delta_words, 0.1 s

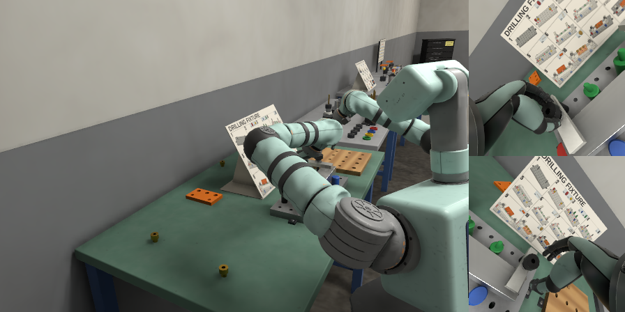R 330 426 1237, 0 100 -1, -80 1 60, 49, tips 13 8 104, 21 70 105, 6 70 105. L 186 467 1034, 0 100 0, 86 0 -51, 27, tips 12 -19 104, 20 -57 105, 5 -59 105. Base. Camera 589, -1 34 94, 100 4 0

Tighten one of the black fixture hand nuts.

R left 6 down 4 away 1 ccw 10 open 1t500501500i500500500m500500500 L right 0 tipaway 0 close 15t500482495i499509498m500510497 B500500500
